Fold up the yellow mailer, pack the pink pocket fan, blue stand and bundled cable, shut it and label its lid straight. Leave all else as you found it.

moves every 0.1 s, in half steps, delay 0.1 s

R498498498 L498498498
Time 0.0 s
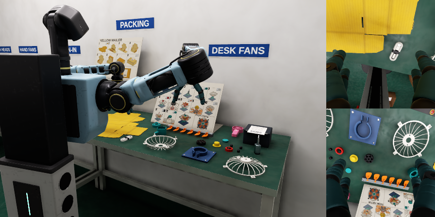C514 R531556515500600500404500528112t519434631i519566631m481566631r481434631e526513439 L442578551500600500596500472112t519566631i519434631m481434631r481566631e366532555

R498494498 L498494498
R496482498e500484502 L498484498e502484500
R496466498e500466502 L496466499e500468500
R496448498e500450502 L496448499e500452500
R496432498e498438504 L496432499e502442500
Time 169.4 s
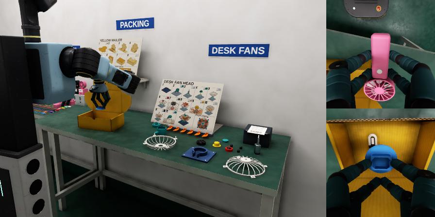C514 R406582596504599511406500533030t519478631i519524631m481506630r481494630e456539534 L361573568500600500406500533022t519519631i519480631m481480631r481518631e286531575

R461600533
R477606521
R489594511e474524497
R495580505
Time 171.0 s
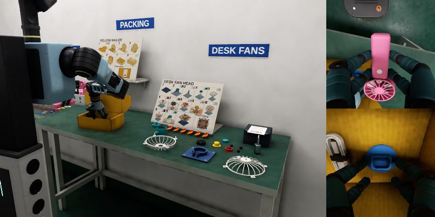C514 R401608601505599513406500533044t519471631i519531631m481528631r481472631e446546534 L360573568500600500406500533022t519519631i519480631m481480631r481518631e286531574

hold
Rr500499500
hold
R502494498
R500468498
R500434498
R500400498
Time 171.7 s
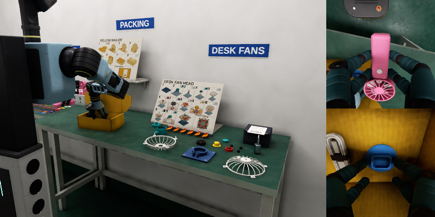C514 R401606601505599513406500533042t519471631i519530631m481529631r481471631e447545535 L361573568500600500406500533022t519519631i519480631m481480631r481518631e286531574

R505378495t500505500i500495500m500495500r500505500
R522378485498500500500
R544390471496500501500t500505500i500495500m500495500
R575424453494500501500i500496499m500496499
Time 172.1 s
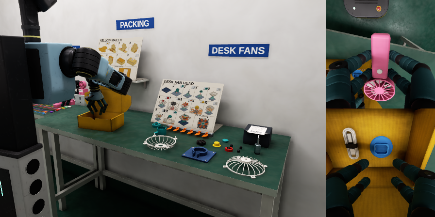C514 R402589600504599513406500533035t519475631i519526631m481525631r481475631e452539536 L360573568500600500406500533022t519519631i519480631m481480631r481518631e286531574

R599456438492500503500t500506499i500491498m500491498r500508499
R616480428492500503500t500502499i500497499m500496499r500503499
R621492425490500503500t500499500i500500501m500501500r500500501e600498430 L504498499500502500500
R623496423490500503500t500498501i500503501r500498501 L515502506500516500500
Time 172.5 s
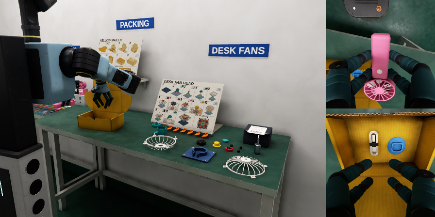C514 R416581592503599510406499533025t519479630i519520630m481519630r481480630e466539528 L361573568500600500406500533022t519519631i519480631m481480631r481518631e286531574

R621496423488500502500r500498501 L530504514500532500500
R623498423488500502500 L545510524502548500500
R621498425488500502500 L557512530502558500500
R612498430490500503500 L562514532502566500500
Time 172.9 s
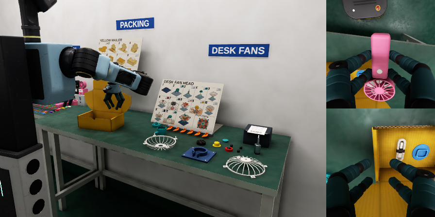C514 R435581580501600505406500533029t519477631i519523631m481523631r481477631e480538515 L365574571500600500413500548022t519519631i519480631m481480631r481518631e292532577

R595498440492500503500 L564512533500568500500
R564498458 L562512532500568500500
L562514534500568498500
L562514534502568498500
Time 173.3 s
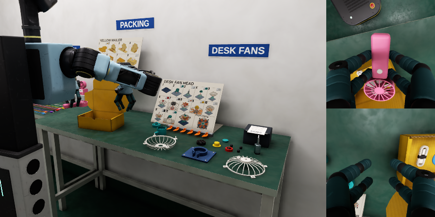C514 R450580572500600501406499533029t519477631i519523631m481523631r481477631e487536505 L375576576499600499435500576022t519519631i519480631m481480631r481518631e301533580

L562514536502568498500
L564512535502570498500
L564512535500570498500
L564512535500570498500
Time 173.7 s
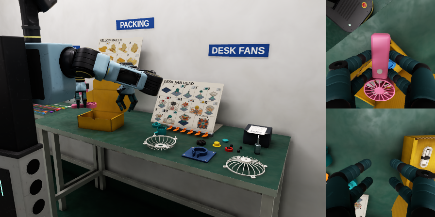C514 R450580571500600500406500533029t519477631i519523631m481523631r481477631e487536505 L385578582499600500468500595022t519519631i519480631m481480631r481518631e311532582

L562514534500568498500
L562514534502568498500
L562512534502566498500
L556510532502562498500
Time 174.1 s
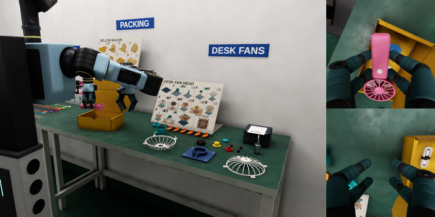C514 R450580571500600500406500533029t519477631i519523631m481523631r481477631e487536505 L395581588499600499504501600022t519519631i519480631m481480631r481518631e321531582

L549510527502554498500
L532506518502536498500
L517502510500520498500
hold
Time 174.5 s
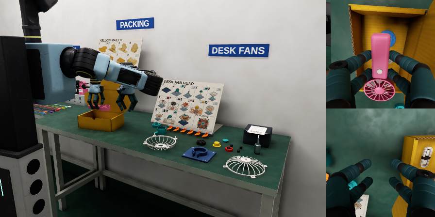C514 R451580571500600500406500533029t519477631i519523631m481523631r481477631e487536505 L403582592499600500531500595022t519519631i519480631m481480631r481518631e327530582

L500498500500502498500
L498498498
hold
L498504498
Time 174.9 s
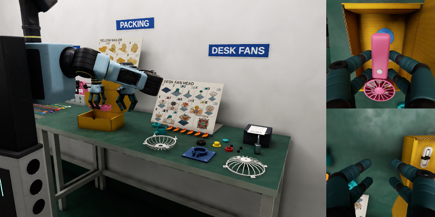C514 R450580571500600500406500533029t519477631i519523631m481523631r481477631e487536505 L403582592500600500533500594022t519519631i519480631m481480631r481518631e327530582

L498530498
L498558498
L496584498e503528490
L496594499
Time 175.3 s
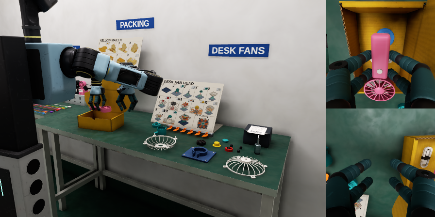C514 R450580571500600500406500533029t519477631i519523631m481523631r481477631e487536505 L403587592500600500533500594022t519519631i519480631m481480631r481518631e327533581

L496586499
L496572499
L498558498
R498498498 L498548498t500492498i500515495m500514495r500486495
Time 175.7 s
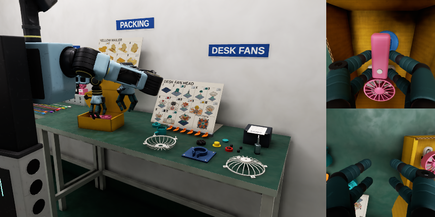C514 R450580571500600500406500533029t519477631i519523631m481523631r481477631e487536505 L403601593500600500533500594022t519519631i519480631m481480631r481518631e328537579

L498532498t500497500i500505499m500505499r500495499
Lt500501500i500499500m500499500r500501500
Lt500503500i500497500m500497500r500503500
Lt500505500i500495500m500495500r500505500
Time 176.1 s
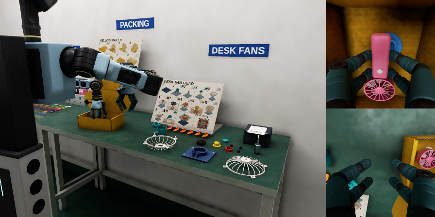C514 R451580571500600500406500533029t519477631i519523631m481523631r481477631e487536505 L403606592500600500533500594025t519521632i519479632m481478631r481520631e329539578

Lt500508499i500492499m500492499r500509499
Li500494500m500495500r500507500
Lt500504500
Lt500501500i500499500r500501500
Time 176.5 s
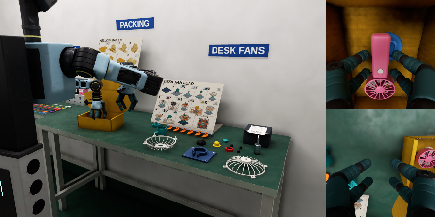C514 R451580571500600500406500533029t519477631i519523631m481523631r481477631e487536505 L403606592500600500533500594039t519528631i519472631m481472631r481527631e329539578

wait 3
L498494500
L498466500
L498430500
L496394498
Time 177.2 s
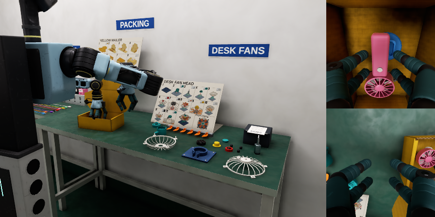C514 R451580571500600500406500533029t519477631i519523631m481523631r481477631e487536505 L403602593500600500533500594040t519528631i519472631m481472631r481528631e328538579

L492376499500494500500t500495500i500505500m500505500r500495500
L471388504500472500500
L450414512500448500500
L431446515498428500500t500497500i500506499m500506499r500494499
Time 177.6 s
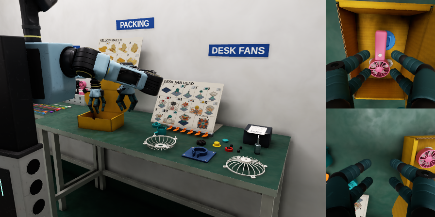C514 R451580571500600500406500533029t519477631i519523631m481523631r481477631e487536505 L400585593500600501522499597032t519524631i519476631m481476631r481524631e324532582

L421472518498418500500t500500501i500501500m500501500r500499500e431490507
L417488519498414502500t500500501e429500501
L417492519500414502500t500501500e428498499
L417494519500414502500t500500499
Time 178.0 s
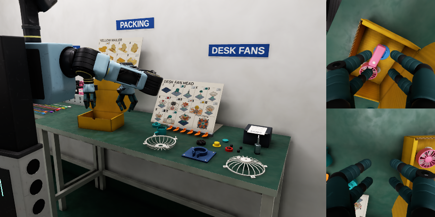C514 R450580571500600500406500533029t519477631i519523631m481523631r481477631e487536505 L388582596500600500478500598030t519524632i519478631m481477631r481522631e313531582

L417496519500414500500r500501500
L417496519500414500500
L419496520500414500500
L419496518498414502500
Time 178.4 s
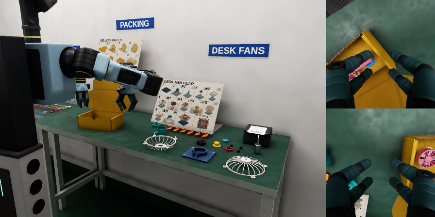C514 R450580571500600500406500533029t519477631i519523631m481523631r481477631e487536505 L375581599501600501437500577030t519523631i519477631m481477631r481523631e301532580

L419494518498414502500
L425496517500422502500
L436496514500432500500
L456498510500454500500
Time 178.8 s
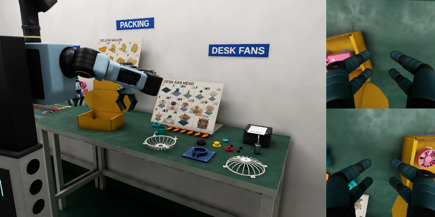C514 R450580571500600500406500533029t519477631i519523631m481523631r481477631e487536505 L364580602500600500410500543030t519523631i519477631m481477631r481523631e291531577

hold
hold
R500500498
hold
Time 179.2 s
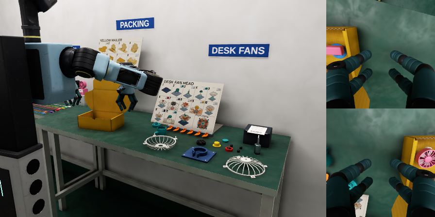C514 R450580571500600500406500533029t519477631i519523631m481523631r481477631e487536505 L361580603500600500406500533030t519523631i519477631m481477631r481523631e289531576

hold
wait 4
R504494501499486508500 L500494502495514495500
R508488503496472516500 L497488508487528490500
R513482508495458524500 L494482513482542486500
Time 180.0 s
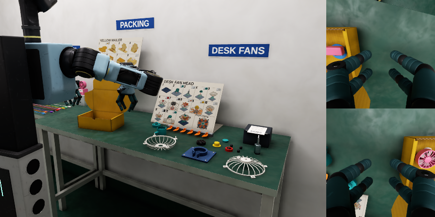C514 R451580572497600499404497528029t519477631i519523631m481523631r481477631e487536504 L361580603502600497408503538030t519523631i519477631m481477631r481523631e289531576

R517478510494448528500 L492478517476550481500
R519476511494444531500 L491476519474556481500
R519476511492442533500 L493476519473558478500
R519476512492442533500 L493476519475558479500
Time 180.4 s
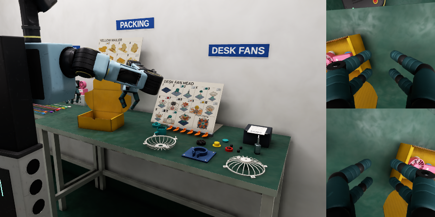C514 R453576573482598492402482501029t519477631i519523631m481523631r481477631e487534506 L360576606509598483423518561030t519523631i519477631m481477631r481523631e289530576

R517476512494440533500 L493478519475558477500
R517478512496440534500e485484536 L493476519477558477500
R516476514500440534500e487474537 L495478520477560475500
R516478516506442533500e487474537 L497478520482558471500
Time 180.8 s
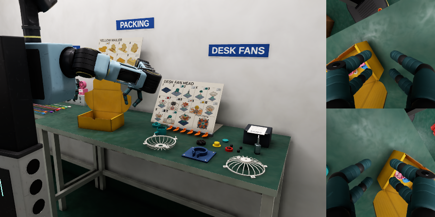C514 R456573575468593481411464471029t519477631i519523631m481523631r481477631e485532511 L359573609513593466448536578030t519523631i519477631m481477631r481523631e293530578

R516478518512444534500e481490534 L499478522486556466500
R514480520520446535500 L501480522493554461500
R512482520526450536500 L503482523498550455500
R511484522536456535500 L505486523504544450500
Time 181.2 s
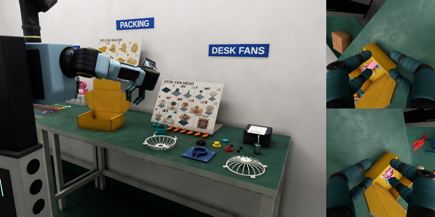C514 R458570579457587477432452444029t519477631i519523631m481523631r481477631e483531515 L359570613519588456481548586030t519523631i519477631m481477631r481523631e298530580

R509488523542462536500 L507488523511536445500
R507490525550472535500 L509492523518528442500
R505494525554478535500 L511494524520520440500e472514486
R505496525558486534500 L513498522522514438500e466518481
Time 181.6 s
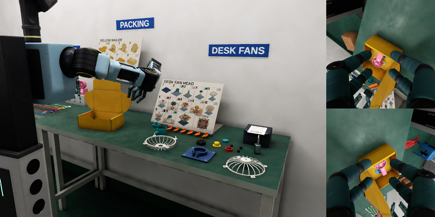C514 R459568583444582488453457423029t519477631i519523631m481523631r481477631e483533513 L361568617537582457511542590030t519523631i519477631m481477631r481523631e296532578

R503500525558490532500 L516500520524510437500
R501502526560494532500 L516502520526506437500
R497504526558496532500 L520504519526504437500
R492508527558498532500 L522508517524502439500
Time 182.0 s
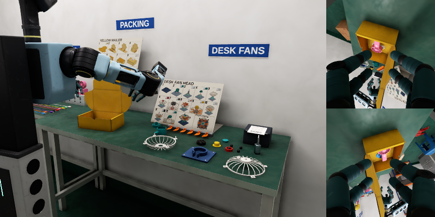C514 R459568588430571509464476410029t519477631i519523631m481523631r481477631e485538507 L364568620561571465527523593030t519523631i519477631m481477631r481523631e290536575

R486512528554498531500 L528512514524502443500
R472520531547498526500 L540520505521502450500
R460528531538498521500 L551528497515502460500
R448532528524500513500 L558532489510500473500
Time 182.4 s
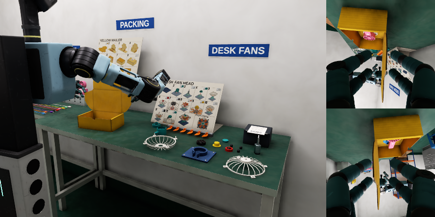C514 R455570593420555525468496405029t519477631i519523631m481523631r481477631e483544504 L371571622578555471533504594030t519523631i519477631m481477631r481523631e289542571

R447534523513500508500t500506500i500495500m500496501r500505500e481524510 L557532483t500496500i500505500m500505500r500495500
R458524513 L540524485
Rt500506499m500496500r500505500 Li500505500
Rt500506500i500495500m500495500r500505500 L509504493t500496500i500505500m500505500r500495500
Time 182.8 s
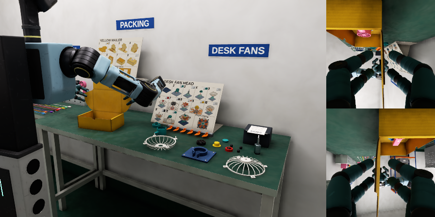C514 R448575596418550528468500405020t519483631i519519631m481520631r481482631e481547505 L378575621582550472532500595022t519520631i519481631m481481631r481519631e292546571

R494500497t500506500i500495500m500494500r500505500 L502500496t500496500i500505500m500505500r500495500
Rr500505500 Li500505500r500495500
Rt500506500i500495500m500495500r500505500 Lt500496500i500505500m500505500r500495500
Rt500506500i500495500m500494500r500505500 Lt500496500i500505500m500505500r500495500
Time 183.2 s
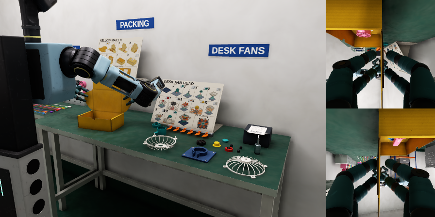C514 R448575596418550528468500405009t518489632i519514631m481514631r481487631e481547505 L378575620582550472532500595013t519516631i519487631m481486631r481514631e292546570

Rt500500499i500495500m500494500r500505500 Li500505500r500495500
Ri500495500m500495500r500505500 Lt500496500i500505500m500505500r500495500
Rt500497500i500495500m500494500r500505500 Lt500496500i500505500m500505500r500495500
Ri500495500m500495500r500505500 Li500505500m500505500r500495500
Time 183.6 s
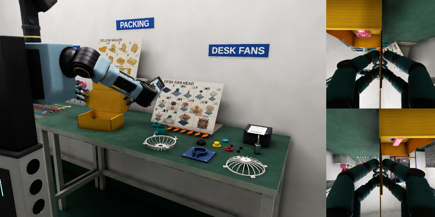C514 R448575596418550528468500405004t518489631i519509631m481509631r481491632e481547505 L378575620582550472532500595003t519511631i519492631m481491631r481509631e292546571

Ri500499500m500499499r500502499 Lt500496501i500501500m500505500r500500499
Rt500505497i500493496m500492495r500510495 Lt500496501m500499500
Rt500512494i500483490m500481489r500520489 Lt500494497i500512494m500511494r500487494
Rt500518490i500473483m500472482r500529481 Lt500487492i500524486m500523486r500476487
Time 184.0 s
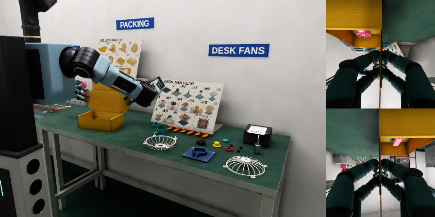C514 R447575596418550528468500405000t518491630i519506630m481507631r481492631e481547505 L378575620582550472532500595000t519508632i519492632m481492632r481508631e292546571

R500498498t500517491i500473482m500471481r500531480 Lt500482488i500532478m500532479r500469481
Li500531479m500530480
Rr500530480 Li500530480
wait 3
R501498496500502500500
R499498492502512500500 L497498494502490500500
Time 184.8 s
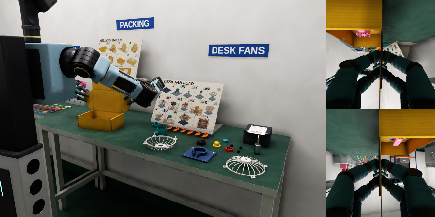C514 R447575597418550528468500405000t518492629i519505630m481506630r481493631e480548505 L378575620582550472532500595000t519507630i519494631m481494631r481506630e292546570

R496500487502522500500 L496500487502478500500e456500478
R492500481504534499500 L495500479504464499500
R489500476504542499500 L493500473504456499500
R485500474504548499500 L494500471504452499500
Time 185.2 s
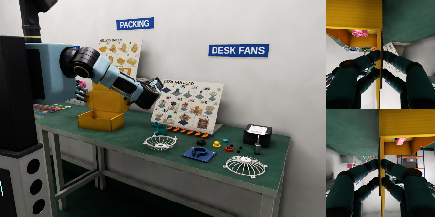C514 R447575595424550540454501411000t518492629i519505630m481506630r481493631e483549496 L378575619585550485518499598000t518508630i519495631m481494631r481506630e284547566

R485500474504550501500 L496500471504452499500
R483500476504550501500 L498500471504452499500
R483500478504550501500 L500500472502450498500
R480502479504550501500 L502502470502450496500i500528481m500529481
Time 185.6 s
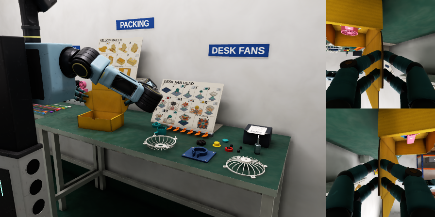C514 R445575592438549560432503427000t518492629i519505630m481506630r481493631e487548482 L378575615586549509491496600000t518508630i519495630m481494630r481506630e273544559

R479502479504550501500 L502502470502450496500
R479502479504548502500 L504502468502452496500
R474504481506548503500 L508502469502452496500
R474502483506546503500 L512502469505454495500
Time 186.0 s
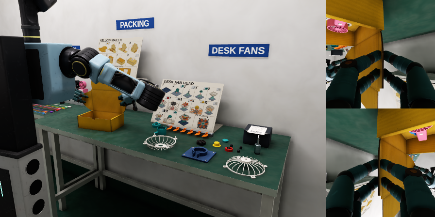C514 R443576590456548576415505448000t518492629i519505630m481506630r481493631e489545475 L378576612582548532466495594000t518508630i519495630m481494630r481507630e268541555

R472502484508548503500 L514502472505452493500
R473502488508548503500 L513502476505450493500
R475502491508550501500 L513502477505448493500
R477502493508552501500 L513502479505448495500
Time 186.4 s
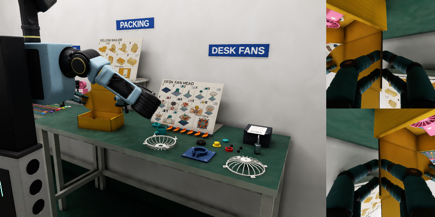C514 R439576587475544586405505470000t519492629i519505630m481504630r481492631e482555469 L380576608573543553443495582000t519508630i519495631m481495630r481508631e270553546

R476502495508552501500 L514502482505448495500
R476502495510552503500 L514502482505448495500
R476504495510552503500 L515504480505448493500m500527482r500469480
R476504495510552503500 L516506482505448493500
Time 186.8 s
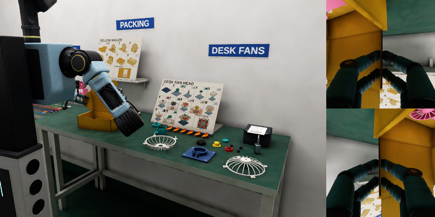C514 R436577587499540592400504497000t519492629i519505630m481505630r481492631e463571466 L382576606558540571423496564000t519508630i519495630m481495630r481508631e281569534

R476504497510552503500 L516506482505448493500
R476506497510550503500 L518506482507450491500
R476506497512548504500 L517508480507450491500
R477512493520544501500t500516492i500475483r500532478 L513512479514456488500
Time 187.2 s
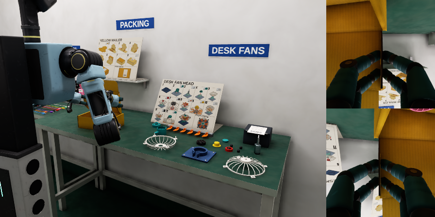C514 R433577586522535591403501523000t519492629i519505630m481505630r481492631e442579466 L384577603539534586409499541000t519508630i519495630m481495630r481507631e297578522

R477516489529536498500 L509518477522464485500
R482524484537524493500 L503524474532476484500e517504446
R485530478542512487500e459490456 L498530471541486483500
R487536476544504484500e489490460 L495536473544494484500
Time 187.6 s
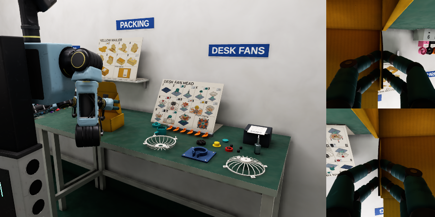C514 R431580584538519591408498539000t518492629i519505629m481506630r481493631e428579461 L384579600526519595404502526000t518508630i519495630m481494631r481507630e302580513

R487538476544500484500 L495540473546500484500
R488538480542498485500 L497538477542502485500
R490534485536498487500 L496534481536502489500
R493524491525498491500 L500524488525502491500
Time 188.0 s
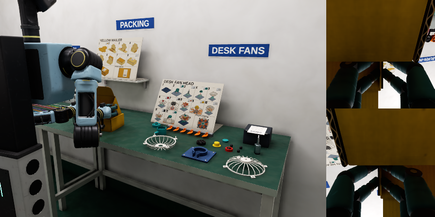C514 R429585581538495592408496538000t518492629i519505629m481505630r481493631e432579458 L383584597526494596404504527000t518508630i519495630m481495630r481507631e299579513

hold
hold
R498504500502500498500 L500504498
hold
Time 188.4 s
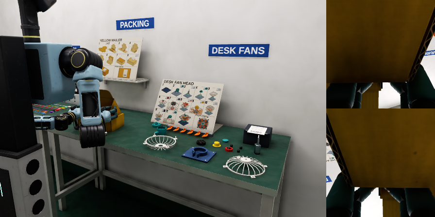C514 R429586580538488592407495537000t518492629i519505629m481505630r481492631e435579459 L383586596527487595404505528000t518508630i519495630m481495630r481507631e299579515

Ri500476484m500472481r500531479
Lt500483491i500528482r500469479
Lt500487493i500522487m500521487r500475485
Lt500495498i500508496m500508496r500491496
Lt500501500i500499500m500499500r500501500
Lt500503500i500497500m500497500r500503500
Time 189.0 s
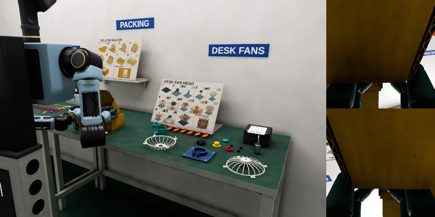C514 R429586580538487592407496537000t518492629i519505629m481505630r481492631e435579460 L383586596527487595404505528000t518509630i519494631m481494631r481509631e299579515

Lt500505500i500495500m500495500r500505500
Lt500507500i500490500m500490500r500507500
Lt500508500m500492500r500506499
Lt500506500i500494500r500505499
